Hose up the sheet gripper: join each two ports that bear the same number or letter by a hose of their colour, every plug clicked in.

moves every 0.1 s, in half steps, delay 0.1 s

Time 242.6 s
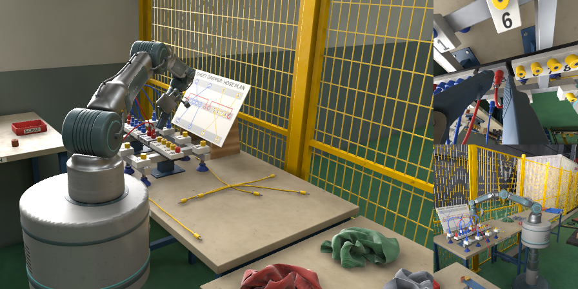C520 R441641695461592491506493400024e443553613

R604464425461530491500
R605482413455536485500
R604496408453536479500
R606508407454536474500
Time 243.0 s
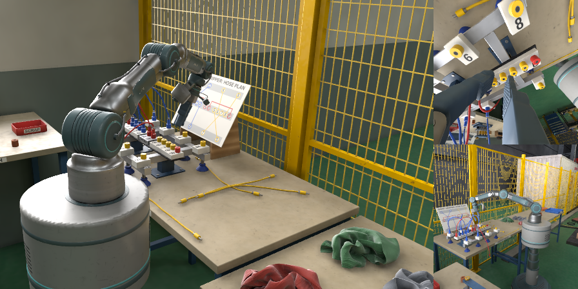C520 R462635682464590476483468407024e452554611

R608518410458534469500
R610526416465534461500
R610532421470532455500
R613538424474530450500
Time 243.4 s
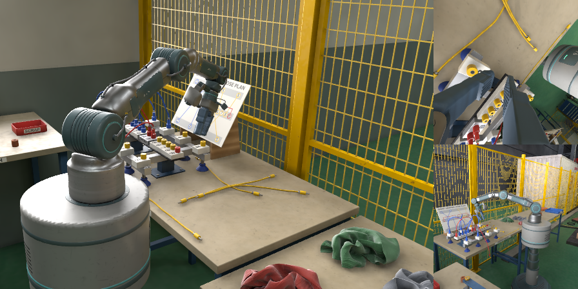C520 R481638667474588461457453423024e460557608

R615542427480528448500
R616546432486524446500
R617544433490522445500
R615544437493518446500
